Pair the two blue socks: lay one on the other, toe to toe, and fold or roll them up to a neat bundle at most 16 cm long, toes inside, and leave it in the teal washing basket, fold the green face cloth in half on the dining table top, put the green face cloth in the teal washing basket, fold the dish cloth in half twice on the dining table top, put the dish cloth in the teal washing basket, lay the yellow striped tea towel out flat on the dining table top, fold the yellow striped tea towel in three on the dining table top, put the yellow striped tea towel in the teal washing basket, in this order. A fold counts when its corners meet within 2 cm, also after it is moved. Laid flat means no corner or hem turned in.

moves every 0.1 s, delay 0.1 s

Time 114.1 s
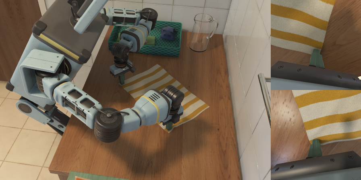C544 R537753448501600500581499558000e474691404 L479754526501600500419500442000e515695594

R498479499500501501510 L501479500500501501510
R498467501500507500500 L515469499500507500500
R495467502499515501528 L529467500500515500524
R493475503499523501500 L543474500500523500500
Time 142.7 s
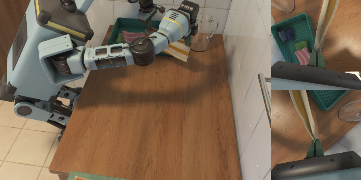C544 R566703546513598516559479578004e506671485 L517703580513598516441521422003e461660630

B500511541
B500514553
B500516562
L500500500 B499518568
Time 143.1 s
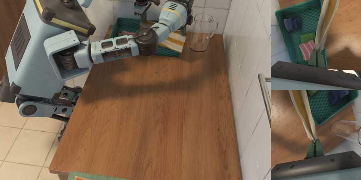C544 R562703575510598518548479585004e510671503 L509703603511598518452521415003e449660642

B499518570
B499518568
B499516563
B500514554
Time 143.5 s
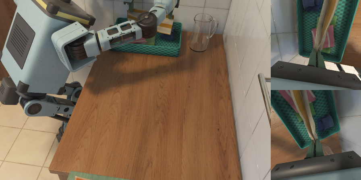C544 R550703614507598519531480593004e512671538 L492703632507598520469521407003e423660661

B500511543
B500507529
B500503514
hold
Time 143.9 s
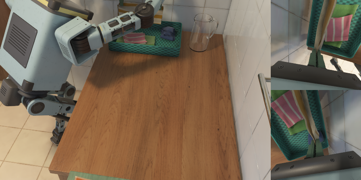C544 R535703642504598520518480596004e509671560 L476703651504598520482521404003e405660670

hold
hold
hold
hold
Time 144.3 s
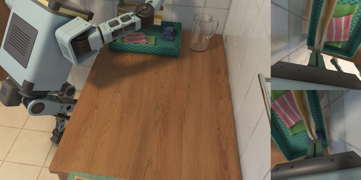C544 R536703642504598520518479596004e509671561 L477703651504598521482521404003e404660670

hold
hold
hold
hold
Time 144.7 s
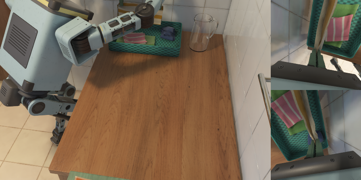C544 R536703642504598520518479596004e509671561 L477703651504598521482521404003e404660670

hold
hold
hold
hold
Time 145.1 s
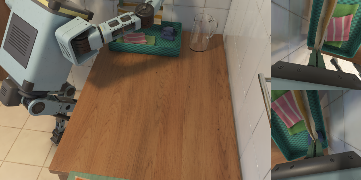C544 R536703642504598520518479596004e509671561 L477703651504598521482521404003e404660670

hold
hold
hold
hold
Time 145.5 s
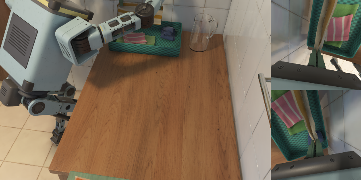C544 R536703642504598520518479596004e509671561 L477703651504598521482521404003e404660670

hold
R501509509 L500509508
R501518519501499500500 L501518517501499500500
R501525526 L501525525
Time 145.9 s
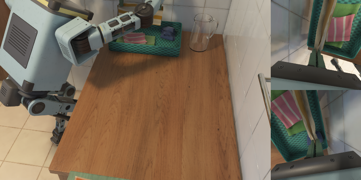C544 R536704643504598521518479596004e508671562 L477704652504598521482521404003e404661671

R501527528502499499500 L501528526502499500500
R501529528502499499500 L500529526
R501530523502499499500 L500530522502499500500
R500531508 L499531507e497513505
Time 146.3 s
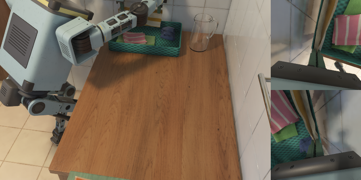C544 R537716655504597522517477596004e502676574 L477716663504597523483523404003e402668675

R498531490 L497530489e500511502
R497524474501499500500 L496524474501499500500e504510498
R495516465502499500500 L495517465501499500500e506507495
R494512461 L494512462501500500500e509504492
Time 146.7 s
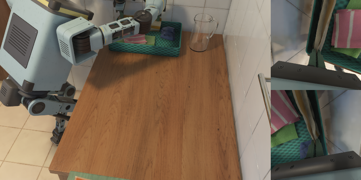C544 R536730651505597524515475596004e507684568 L476730658504597524485525404003e402673676

R493513461501500501500 L493513462502500500500e511504490
R494515464505500500500 L494516465505500499500e514505487
R495519467509500499500 L495519469508500499500e515503484
R495520471508500499500 L496520473508500499500e516507483
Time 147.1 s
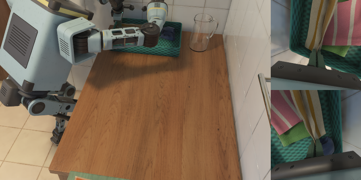C544 R533737635506595530515469594004e516689546 L473737642505595530485530406003e407675672

R496519476506500500500 L496520478506499499500e513507485
R497516484 L497517486e508508491
R499507492 L500508493501500500500
R499506496 L499506496
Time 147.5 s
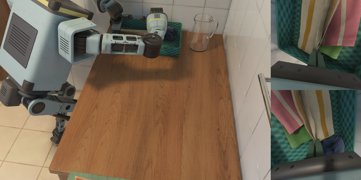C544 R531743626506593537515462591004e517694530 L472743634506593537486538408003e412678666

R500503497500500500516 L499503497500500500517
R499500496 L499500496
R499497494500500499532 L499498494500500500532
R499496493 L499496493
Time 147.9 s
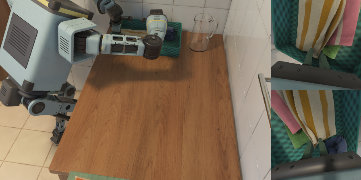C544 R531745625506593537515463592020e518695528 L471745632506593537485538409020e413679665

R499497494500500500500 L499497494
R500498497 L499498496
hold
hold
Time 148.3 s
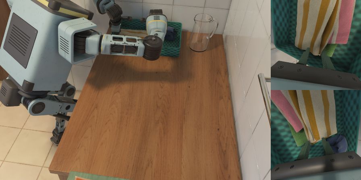C544 R531744622506593537515462591040e518694525 L471744630506593537485538409039e414679664

hold
R499489496496500501500 L500489496496500500500
R499476493492500501504 L499476493492500501505
R499462497488500502500 L499463497488500502500
R501455503484500503511 L500454504484500503511
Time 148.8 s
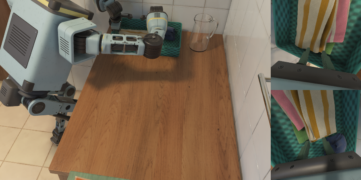C544 R530738621505595532515468593044e518691527 L471738628505595532485532406043e413677665

R503453514483500503500 L502453514483500503500e483485517
R503457522484500502505 L503457522485500502505e483486516
R503465522487499501500 L503465521488500501500
R502475516491500501500 L502475516491500501500
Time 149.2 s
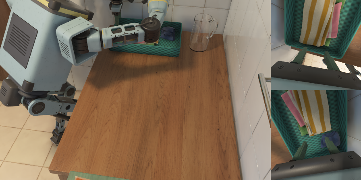C544 R531719626501600508516492598060e515679547 L471719634502600508484509402059e406671671

R502487508 L502487508495500501500
R501496502499500500500
hold
hold
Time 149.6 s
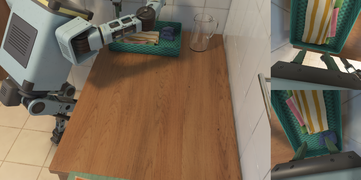C544 R532712630500600500516500599060e511674558 L472712638500600499484499401059e404670673

hold
hold
hold
hold
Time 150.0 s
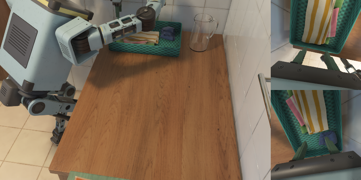C544 R532712630500600500516500599060e511674558 L472712638500600500484500401059e404670673

hold
hold
hold
hold
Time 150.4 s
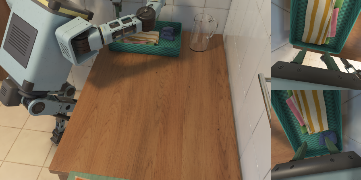C544 R532712630500600500516500599060e511674558 L472712638500600500484500401059e404670673

hold
hold
hold
hold
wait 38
done
